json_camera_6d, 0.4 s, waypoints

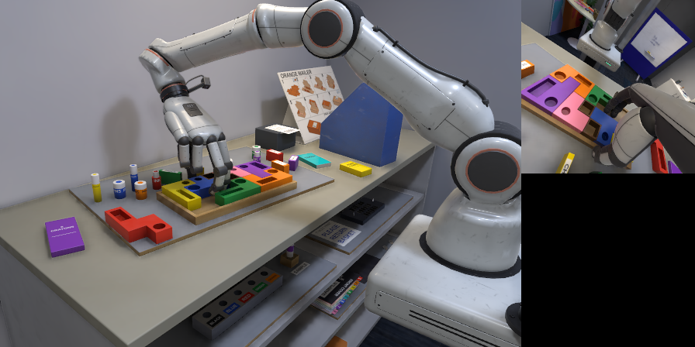R -132 14 936, -4 93 35, 67 28 -68, 81, tips 22 15 176, 34 117 178, 9 118 178, -14 57 90, -31 55 82. Base. Camera 1158, 3 -93 -36
{"arm": {"position": [-0.132, 0.014, 0.936], "rotation": [0.738, -0.214, 0.639, 0.673, 0.284, -0.682], "gripper": 0.081, "thumb": [0.022, 0.015, 0.176], "index": [0.034, 0.117, 0.178], "middle": [0.009, 0.118, 0.178], "ring": [-0.014, 0.057, 0.090], "little": [-0.031, 0.055, 0.082]}, "base": [0.000, 0.000, 0.000]}

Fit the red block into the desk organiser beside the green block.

{"arm": {"position": [-0.135, -0.010, 0.919], "rotation": [0.698, -0.231, 0.678, 0.715, 0.271, -0.644], "gripper": 0.081, "thumb": [0.021, 0.015, 0.177], "index": [0.034, 0.117, 0.178], "middle": [0.009, 0.117, 0.178], "ring": [-0.014, 0.057, 0.094], "little": [-0.030, 0.055, 0.085]}, "base": [0.000, 0.000, 0.000]}
